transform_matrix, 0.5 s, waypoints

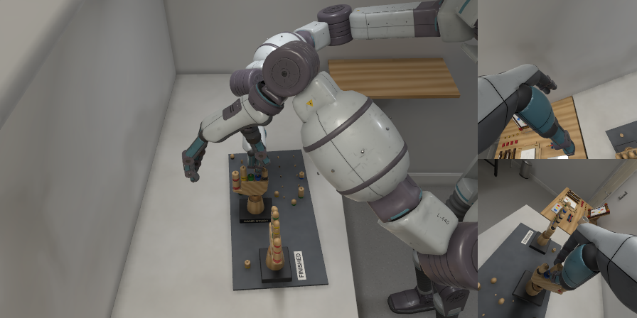R 704 -116 231, 1 0 -100, 16 99 0, 4, tips 21 41 153, 24 75 155, 9 55 79. L 805 205 570, 0 0 -100, -100 0 0, 119, tips 22 14 152, 30 -130 154, 6 -130 154. Base. Camera 841 861 1215, -6 -72 -69, -99 14 -5
right matrix: -0.987 0.161 0.012 0.704 0.161 0.987 0.002 -0.116 -0.012 0.004 -1.000 0.231; gripper: 0.004; thumb: 0.021 0.041 0.153; index: 0.024 0.075 0.155; middle: 0.009 0.055 0.079
left matrix: -0.002 -1.000 0.002 0.805 -1.000 0.002 0.004 0.205 -0.004 -0.002 -1.000 0.570; gripper: 0.119; thumb: 0.022 0.014 0.152; index: 0.030 -0.130 0.154; middle: 0.006 -0.130 0.154
base: 0.000 0.000 0.000

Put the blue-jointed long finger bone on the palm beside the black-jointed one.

right matrix: -0.987 0.161 0.012 0.702 0.161 0.987 0.002 -0.115 -0.012 0.004 -1.000 0.222; gripper: 0.000; thumb: 0.023 0.053 0.150; index: 0.026 0.063 0.151
left matrix: -0.002 -1.000 0.003 0.804 -1.000 0.002 0.004 0.205 -0.004 -0.003 -1.000 0.570
